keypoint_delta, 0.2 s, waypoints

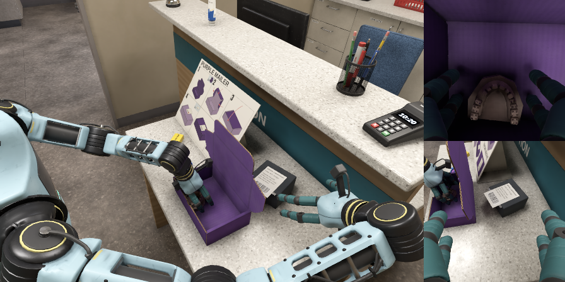R 224 503 384, -26 62 74, 94 0 33, 112, tips 19 -66 131, 19 66 131, -19 66 131, -19 -66 131. L -44 717 560, 27 95 15, 50 0 -87, 85, tips 19 50 131, 19 -50 131, -19 -51 132, -19 52 131. Base. Camera 746, 0 65 76, 100 0 0

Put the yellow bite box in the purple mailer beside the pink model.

R500500500i500500500m500500500 L500487499502499497498499505t500500500i500500500m500500499r500500500 B500500500
